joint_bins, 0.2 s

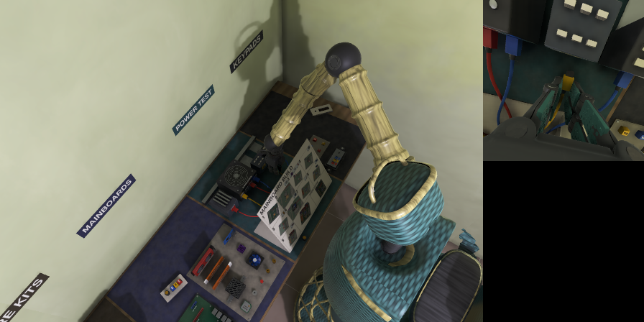R joints 128 22 16 116 -65 -29 48, 642 -228 54, -1 0 -100, 11 -99 0, 16. Torso joints 732. Base. Camera 88 414 1513, 42 -33 -85, -75 -65 -11

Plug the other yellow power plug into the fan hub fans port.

126 127 131 125 130 126 126 1 128 128 128 128
